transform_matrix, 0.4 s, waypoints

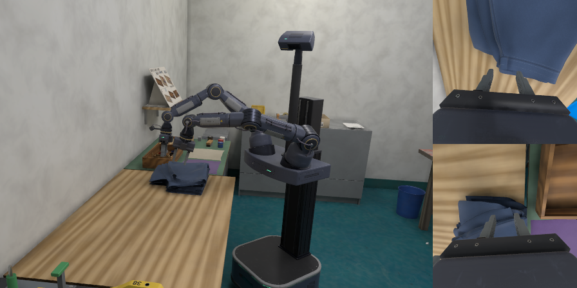R 616 -376 129, 15 9 -98, -60 -78 -16, 40. L 630 -140 158, 21 -12 -97, -83 50 -25, 50. Base. Camera 1374 1363 716, -52 -81 -26, -84 53 4
right matrix: 0.785 -0.601 0.151 0.616 -0.616 -0.783 0.086 -0.376 0.066 -0.161 -0.985 0.129; gripper: 0.040
left matrix: -0.512 -0.832 0.212 0.630 -0.859 0.497 -0.124 -0.140 -0.002 -0.245 -0.969 0.158; gripper: 0.050
base: 0.000 0.000 0.000

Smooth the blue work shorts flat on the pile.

right matrix: 0.780 -0.609 0.144 0.620 -0.622 -0.780 0.068 -0.374 0.071 -0.142 -0.987 0.117
left matrix: -0.617 -0.763 0.194 0.654 -0.787 0.598 -0.151 -0.137 -0.001 -0.246 -0.969 0.147
